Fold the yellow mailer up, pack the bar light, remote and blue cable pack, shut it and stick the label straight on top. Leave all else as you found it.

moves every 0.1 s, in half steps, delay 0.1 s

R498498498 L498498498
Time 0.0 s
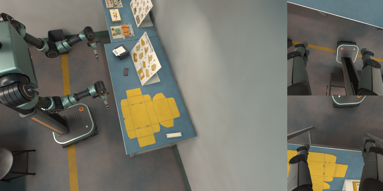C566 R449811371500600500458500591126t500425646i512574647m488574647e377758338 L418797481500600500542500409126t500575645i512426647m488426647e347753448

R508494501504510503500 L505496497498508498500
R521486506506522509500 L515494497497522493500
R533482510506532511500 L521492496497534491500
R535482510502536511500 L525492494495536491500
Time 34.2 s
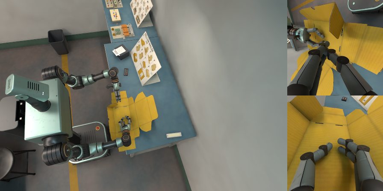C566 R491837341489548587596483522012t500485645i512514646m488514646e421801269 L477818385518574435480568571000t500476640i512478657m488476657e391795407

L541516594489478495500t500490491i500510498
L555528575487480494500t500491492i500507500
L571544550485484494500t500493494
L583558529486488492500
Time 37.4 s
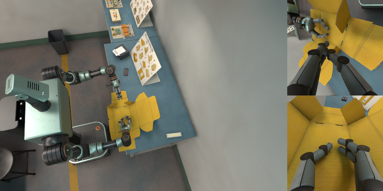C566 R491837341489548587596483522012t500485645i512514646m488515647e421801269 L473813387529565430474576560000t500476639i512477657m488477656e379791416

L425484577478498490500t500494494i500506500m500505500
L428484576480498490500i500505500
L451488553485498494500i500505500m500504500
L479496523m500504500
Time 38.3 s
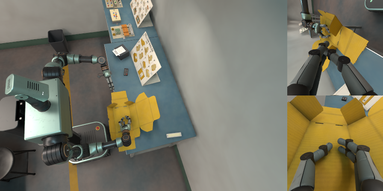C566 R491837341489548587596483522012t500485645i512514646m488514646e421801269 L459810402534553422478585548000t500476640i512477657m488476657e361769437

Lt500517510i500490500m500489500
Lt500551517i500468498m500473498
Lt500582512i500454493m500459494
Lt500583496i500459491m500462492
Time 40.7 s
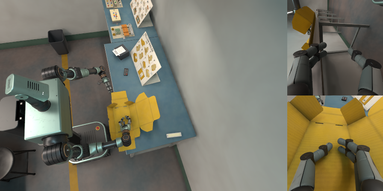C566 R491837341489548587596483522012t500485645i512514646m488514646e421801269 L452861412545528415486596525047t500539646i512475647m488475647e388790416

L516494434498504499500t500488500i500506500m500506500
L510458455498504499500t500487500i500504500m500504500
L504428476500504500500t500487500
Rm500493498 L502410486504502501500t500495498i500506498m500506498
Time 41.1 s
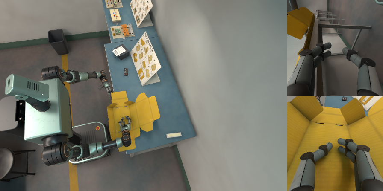C566 R491837341489548587596483522012t500485645i512514646m488514647e421801269 L455857402543528414487596525023t500523646i512483647m488484647e377793413

L505404483506502502500t500497500i500501500m500501500
L509406473509506505500t500498500m500499500
L516412463511508505500m500497501
L523420454515510506500t500498500i500499500m500497501
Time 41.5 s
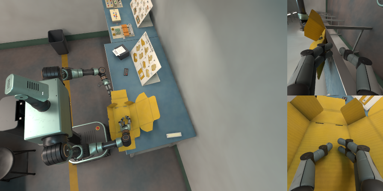C566 R491837341489548587596483522012t500485645i512514646m488514647e421801269 L456839398540534415485594531015t500518645i512485647m488486646e365788418

L527428445515512506500m500497501
Rm500493497 L529438437515512506500
L533448430515512506500m500498500
L537462425515512504500m500500499
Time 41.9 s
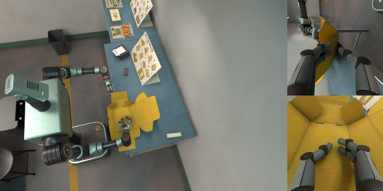C566 R491837341489548587596483522012t500485645i512514646m488514647e421801269 L461825386531545416484589542015t500517645i512486646m488484647e367790416

Rm500493498 L535476422515512504500i500498500
L531488417515510504500m500501500
L525496424515508506500
L508500479505504503500i500497501
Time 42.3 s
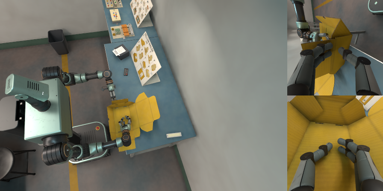C566 R491837341489548587596483522012t500485645i512514646m488514646e421801269 L468821371523555420485584553014t500517645i512486646m488484646e378798400

L493502542496502499500
L482504582490500497500i500497502
L483502587489498495500
L484498585489498495500
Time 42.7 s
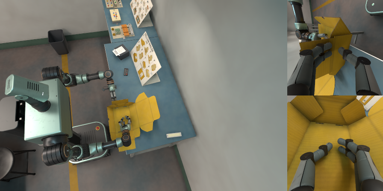C566 R491837341489548587596483522012t500485645i512514646m488515646e421801269 L466822379522553418485585551015t500517645i512484647m488485647e375793412

L488492577490500497500
L497472572498504499500i500501499
L510450565504508501500
L517434560510510503500i500501499
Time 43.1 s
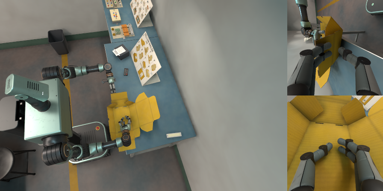C566 R491837341489548587596483522012t500485645i512514646m488515646e421801269 L465818395522549416487587547015t500517645i512484647m488485647e377786423

L519434555510510503500
Rm500493499 L512458532
L503484511
hold
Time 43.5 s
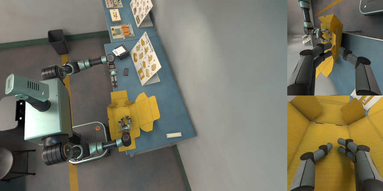C566 R491837341489548587596483522012t500485645i512514646m488514646e421801269 L468808405517553417489585552015t500517645i512484646m488485647e383782428

L499498498
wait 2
L501500498
hold
L501498498
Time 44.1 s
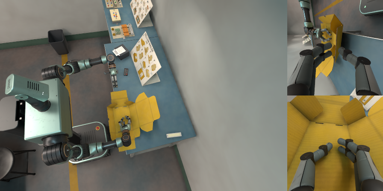C566 R491837341489548587596483522012t500485645i512514646m488514647e421801269 L468808405517553417489585552015t500517645i512484646m488485647e383782428

L501498498
Rm500493498
hold
R489492487t500498500i500501500m500494498 L500496494500496506500
R484454467m500495498 L502492484497486518500
R486422443494502500500m500498499 L503486474497478528500
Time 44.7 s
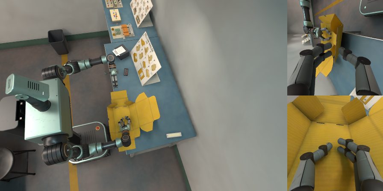C566 R489834339488549586596484522011t500484645i512515646m488510645e419802267 L469807404518554417482584551015t500517645i512484646m488485647e383782428

R489418418488504499500m500504501 L502484469496474532500
R490432406482504497500m500505501 L504484470496476532500
R493438401482504499500m500505501 L505486472496476532500
R495450410483500495500 L507486473496476532500
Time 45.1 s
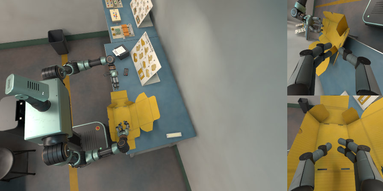C566 R488819321492559580597485520014t500483645i512515646m488514646e418802251 L470805398519555419455578543015t500517645i512484646m488485647e382783427

R495470424487494488500 L505488474496474532500
R494488445491486479500 L503486474496476532500
R492498459495480472500 L503486474496476532500
R492502467498478470500 L503486474494476529500
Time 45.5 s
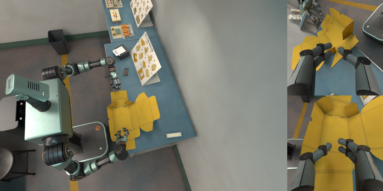C566 R487816308494566575592474529015t500483645i512515646m488515646e419799235 L471802393520557421432566531015t500517645i512484646m488485647e383785425

R494506467498476468500 L505488474496474532500
R494508467498476468500 L503488472496476532500
R494510467496476468500 L505486472496476532500
R492510467496476468500 L505486474496476532500
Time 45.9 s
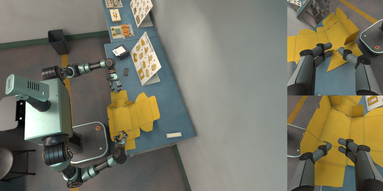C566 R486818301497568573578456545015t500483645i512515646m488515646e417795226 L472800387521560422414549515015t500517645i512484646m488485647e384787422

R492510467496476468500 L503486474496476532500
R492510467498476468500 L502490476496476530500
R494510467498476468500 L505492474496474530500
R492510467496474468500 L505494474496474532500
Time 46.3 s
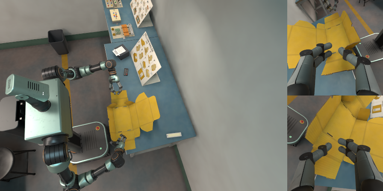C566 R485820295500570571557441558015t500483645i512515646m488515646e415790216 L473798382521562424404529497015t500517645i512484646m488485647e387790417

R492510469496476468500 L506494477496476532500
R492508469496476468500 L508500471497478528500
R492510467496476468500 L513508458498482522500
R492510469496476468500 L522526442502488515500
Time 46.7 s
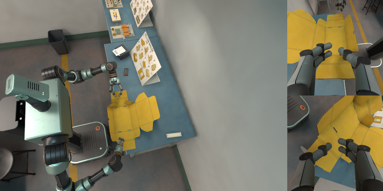C566 R484822288504572570531433567015t500483645i512515646m488515646e413782206 L476799376520564426402509482015t500517645i512484646m488485647e392794409

R489508472498476468500 L531548432508496508500
R472510474499484473500 L537568423512498503500
R442512476502498484500 L537574423512500501500
R412514481505508491500 L531580430510500501500
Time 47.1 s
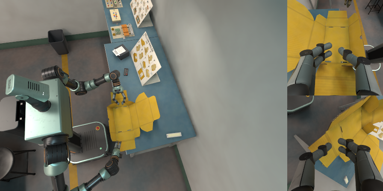C566 R478825283509571570512430570015t500483645i512515646m488515646e410770194 L483811361519569430402506480015t500517645i512484646m488485647e400800384

R395514489507514496500 L521584446
R410510497507514498500 L513590458504498501500
R452502502 L508588471
L506578479
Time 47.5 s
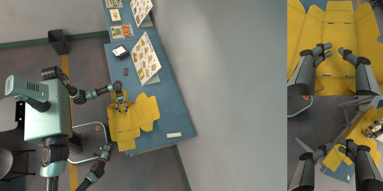C566 R462827281517568571515427566015t500483645i512515646m488515646e407751184 L487829351518571432402506480015t500517645i512484646m488485647e401800370

R500498500 L502560484
L501536490
hold
L494512500
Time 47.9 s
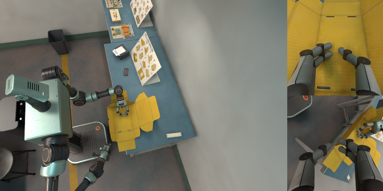C566 R462827281517568571515427566015t500483645i512515646m488515646e408750184 L488837349519571433402507480014t500517645i512484646m488486645e400800369

Lm500497502
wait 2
Lm500497503
R501498504 Lm500496503
hold
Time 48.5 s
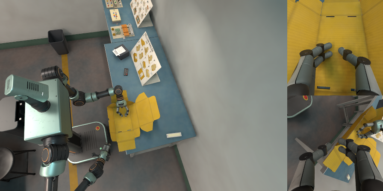C566 R462827281517568571515427566015t500483645i512515646m488515646e408751184 L488837349520571433402508479014t500517645i512484646m488486645e400800368

Lm500495503
R499500502 Lm500495504
hold
Lm500494504
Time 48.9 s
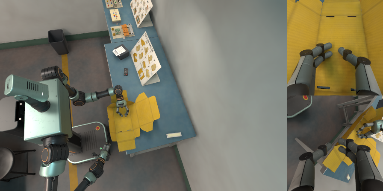C566 R462827281517568571516427566015t500483645i512515646m488515646e407752185 L488837349520571433402508479014t500517645i512484646m488486646e400800368

Rt500508501i500500502m500499502
Rt500524500i500497505m500497505
Rt500542493i500495508m500495508 Lm500493503
Rt500548484i500496506
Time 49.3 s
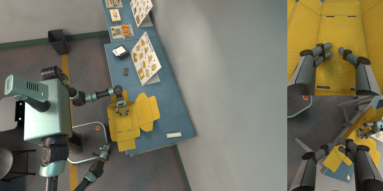C566 R462827281517568571515427566000t500498647i512515650m488515650e407752185 L488837349520572433402508479014t500517645i512484646m488486646e400800368

Rt500534485i500495503m500495503
Ri500494500m500494500 Lm500492504
Rt500518488i500493500m500493500
Rt500515489i500492500m500493500
